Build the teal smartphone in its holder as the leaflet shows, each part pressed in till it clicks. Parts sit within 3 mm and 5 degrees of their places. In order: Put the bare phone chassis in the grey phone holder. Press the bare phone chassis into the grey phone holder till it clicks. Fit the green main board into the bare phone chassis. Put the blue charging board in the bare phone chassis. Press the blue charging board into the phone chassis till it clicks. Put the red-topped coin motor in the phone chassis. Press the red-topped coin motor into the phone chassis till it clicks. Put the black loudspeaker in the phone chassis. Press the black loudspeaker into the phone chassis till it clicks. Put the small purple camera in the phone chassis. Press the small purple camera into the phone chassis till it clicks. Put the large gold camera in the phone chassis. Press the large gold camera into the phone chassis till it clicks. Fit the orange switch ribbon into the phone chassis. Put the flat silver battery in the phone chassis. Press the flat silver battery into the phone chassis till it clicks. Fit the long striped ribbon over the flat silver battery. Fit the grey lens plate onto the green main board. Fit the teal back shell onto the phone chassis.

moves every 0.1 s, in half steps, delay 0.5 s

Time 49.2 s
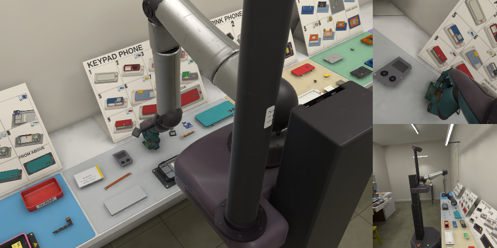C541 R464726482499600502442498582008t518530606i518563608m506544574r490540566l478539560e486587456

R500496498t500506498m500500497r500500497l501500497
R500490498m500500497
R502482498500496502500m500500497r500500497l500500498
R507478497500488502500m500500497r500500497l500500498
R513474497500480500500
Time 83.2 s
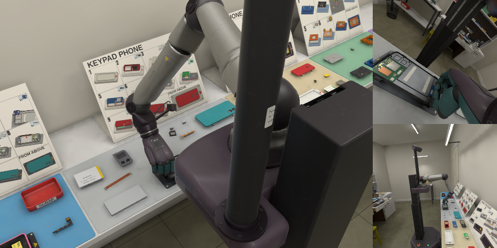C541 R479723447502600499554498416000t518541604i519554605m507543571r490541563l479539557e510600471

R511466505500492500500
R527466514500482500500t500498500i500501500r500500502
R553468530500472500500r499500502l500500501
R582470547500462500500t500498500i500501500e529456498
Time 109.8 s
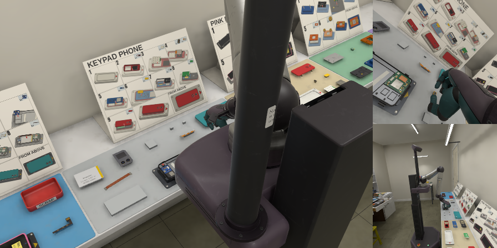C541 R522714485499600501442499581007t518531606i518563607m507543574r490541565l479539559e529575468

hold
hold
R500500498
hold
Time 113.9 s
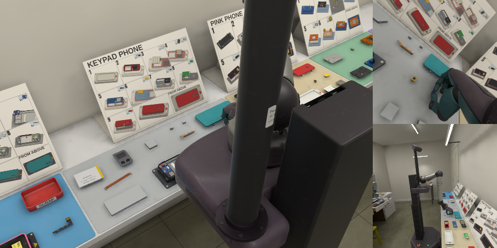C541 R536726501498600502440497580000t518534606i519554608m507543572r490541563l479539557e544588472

R500498498
R500492498m500500497r500501498l500501498
R498484498
R494472488498502500500
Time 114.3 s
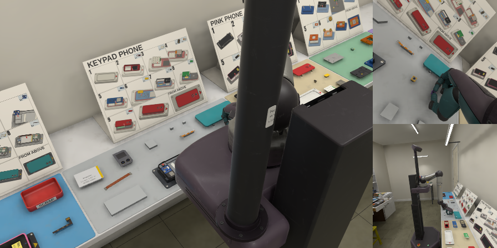C541 R536726501498600502440497580000t518534607i519554609m507544568r490540560l479540554e544588472

R484464478m500501499r500501499l500501499
R471462456498504498500
R458462439498504498500
R445466418498506498500
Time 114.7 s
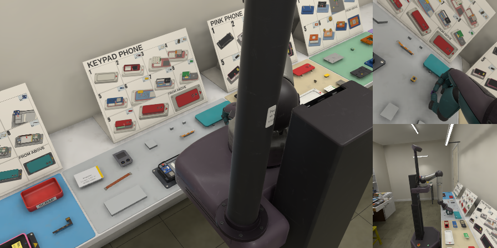C541 R536725501498600502440497580000t518534607i519554609m507544565r490541557l478541552e544588472

R433470405498506498500
R423476388497506497500
R417482379497508497500
R417490377496508499500
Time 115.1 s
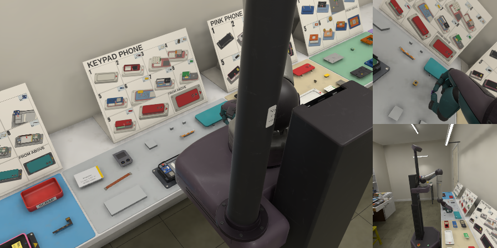C541 R533720498499600501442498581000t518534607i519554609m507544563r490542556l478542551e543583471

R422498384496508499500
R434508401497506497500
R448516421
R465524445498504498500
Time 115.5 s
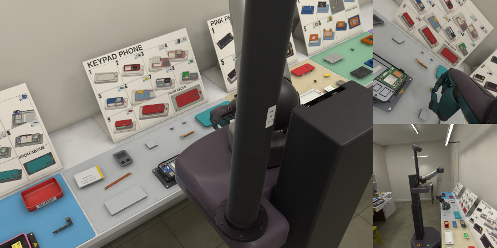C541 R522715483500600500444500583000t518534607i519554609m507544563r490542556l478542551e533578469

R481524467
R493518484
hold
hold
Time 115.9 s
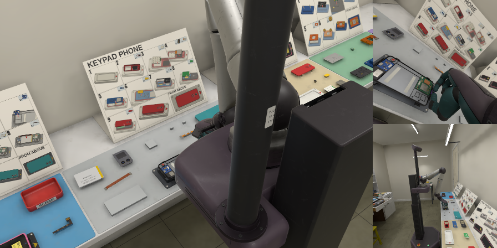C541 R510715465501600498448502585000t518534607i519554609m507544563r490542556l478542551e518579468

hold
hold
hold
R502500500
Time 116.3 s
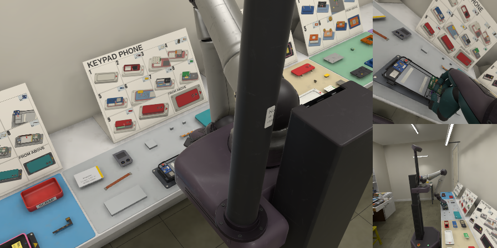C541 R506719459502600498449503586000t518534607i519554609m507544563r490542556l478542551e511585468

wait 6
R502500500500498502500
R504504499502494502500
R504506499
R504508499
R502508500
R502508500
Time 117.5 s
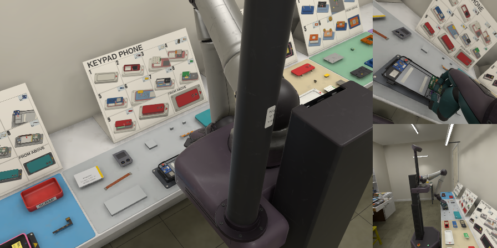C541 R506719460502600498449503586000t518534607i519554609m507544563r490542556l478542551e511585468

R500506498
R500504498
hold
Rt500505498i501495497
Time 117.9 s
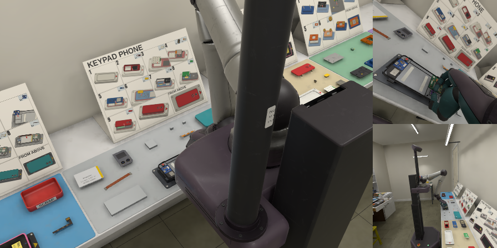C541 R506720460501600498447502585000t518534607i519554609m507544563r490542556l478542551e512587469

Rt500502499i500498499
Rt500499500i500501500
Rt500497500i500503500
hold
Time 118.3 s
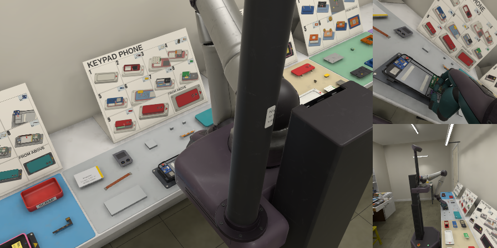C541 R506721460501600498447502585000t518534607i519554609m507544563r490542556l478542551e512588469

Rt500499500i499505500m500500502r500499502l500499501
Rt500502500
Ri499504500r500500501
R502498500t500502500i499504501
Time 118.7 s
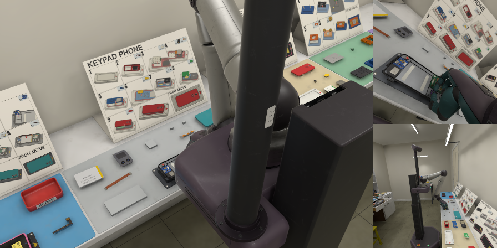C541 R506721460501600498447502585000t518534607i519554609m507544563r490542556l478542551e512588469

R502494500i499504501
R502488498i499504501
R509486490502504500500i499504501
R517488477504506501500i500499500m500499504r500500502l501500502
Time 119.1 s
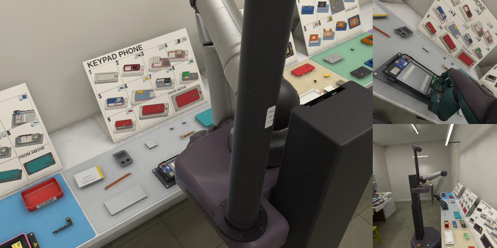C541 R506722460501600498447502585003t518533607i518557608m507544565r490541557l478541551e512588469

R517492477m499499506l501499505
Rt500501500m499500506r500499506
Ri500498500m500500502l500499502
Rm500500502r499500504l500500502
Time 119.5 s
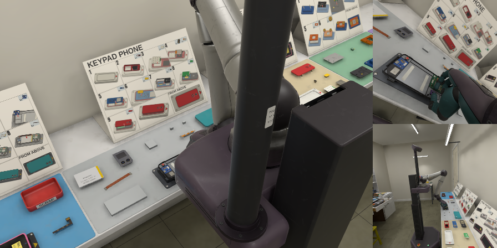C541 R507721460501600498447502585003t518534607i518561608m507544565r490542557l478541552e512588469

Rm500500502r499500502
Ri500500499r500500502
Rm500500502l500500502
Rm500500502
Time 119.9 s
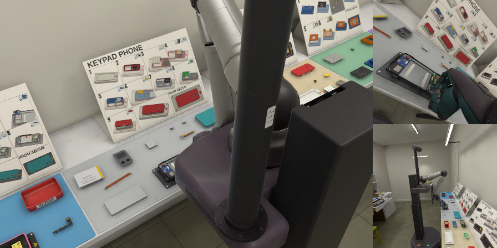C541 R509719457501600500449500586002t518535607i518560608m506544571r491541562l479540556e513589470

Rr500499501
hold
Rl501499501
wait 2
R500500498500496502500
R502502498500492502500
R502504498500490500500
R502506500500488500500
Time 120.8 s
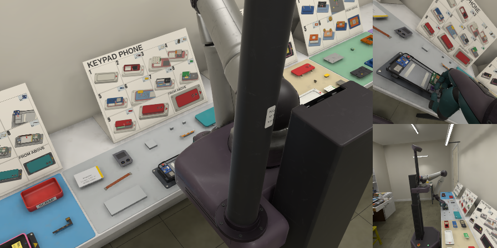C541 R509719457501600500449500586001t518536607i518559608m506543574r490540566l479539560e513589470

R502504500500490500500
R502504500500490500500
hold
R500502498
R500502498500502500500
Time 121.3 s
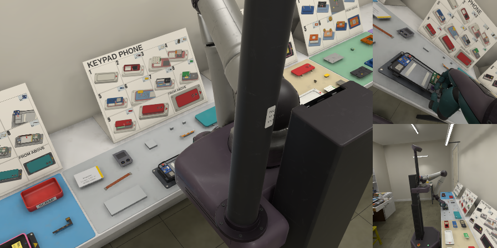C541 R509720457500600500446500584001t518536607i518559608m506543574r490540566l479539560e514589470

R500502498500506500500
R500500498500510500500
R500500498500512500500
R500500498500512500500
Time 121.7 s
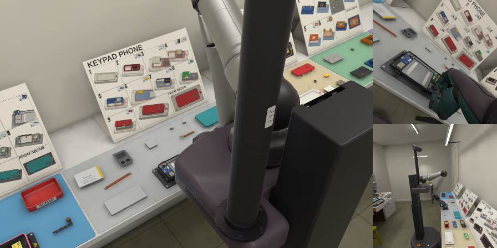C541 R509721457500600500442500581001t518536607i518559608m506543574r490540566l479539560e514590470

R500500498500512500500
R500500498500512500500
R501500496502510500500
R501502496502510500500
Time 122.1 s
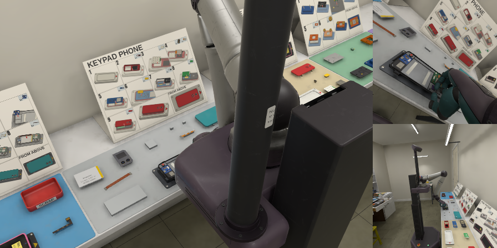C541 R509721457500600500444500583001t518536607i518559608m506543574r490540566l479539560e513590470

R500502498500510500500
R500504498500508500500
R500504498500506500500
R500504498i500499501
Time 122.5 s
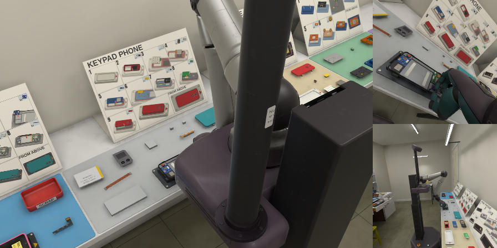C541 R509721457500600500450501587001t518536607i518559608m506543574r490540566l479539560e513591470

hold
hold
hold
R501496496i500500501
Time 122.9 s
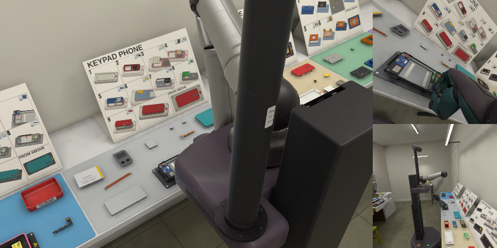C541 R509721456500600500455500589001t518536607i518559607m506543574r490540566l479539560e513591470

R501490496
R501482496
R502474500t500499500i500501500
R506464512500498500500
R512458527500496500500t500497500i500503500
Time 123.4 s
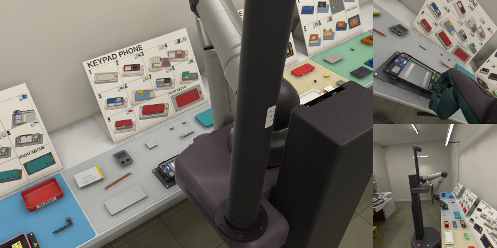C541 R509722457500600500456500590000t518536607i518558607m506543574r490540566l479539560e513592470

R523460561502492502500
R536468592502488502500t500497500i500503500
R551484626502486502500
R560498643502484500500
